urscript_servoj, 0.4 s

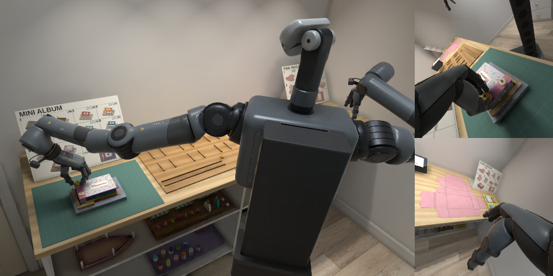R joints 27 79 -12 130 65 -82 50, 538 -282 338, 0 0 -100, 100 0 0, 96, tips 17 -13 122, 29 106 123, 6 107 125, -18 107 121. L joints -27 65 49 37 89 -111 -131, 48 738 86, 2 0 -100, -51 86 -1, 21, tips 17 -27 123, 25 -64 125, 6 -66 125, -14 -43 57. Torso joints 719. Base. Camera -700 114 847, 84 15 -52, 21 -97 7
servoj([0.4708, 1.3867, -0.2089, 2.2650, 1.1269, -1.4250, 0.8672]) # right
rq_move(0) # right
set_thumb([0.017, -0.013, 0.122]) # right
set_index([0.029, 0.106, 0.123]) # right
set_middle([0.006, 0.107, 0.125]) # right
set_ring([-0.018, 0.107, 0.121]) # right
servoj([-0.4761, 1.1296, 0.8583, 0.6489, 1.5553, -1.9311, -2.2783]) # left
rq_move(199) # left
set_thumb([0.017, -0.027, 0.123]) # left
set_index([0.025, -0.064, 0.125]) # left
set_middle([0.006, -0.066, 0.125]) # left
set_ring([-0.014, -0.043, 0.057]) # left
set_torso([0.719])
set_base([0.000, 0.000, 0.0000])

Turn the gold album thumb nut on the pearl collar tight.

servoj([0.4672, 1.3884, -0.2047, 2.2668, 1.1282, -1.4243, 0.8673]) # right
servoj([-0.5291, 1.0806, 0.9269, 0.7320, 1.5796, -1.8948, -2.1543]) # left
rq_move(193) # left
set_index([0.025, -0.067, 0.125]) # left
set_ring([-0.014, -0.041, 0.063]) # left
set_base([0.000, 0.000, -0.0005])
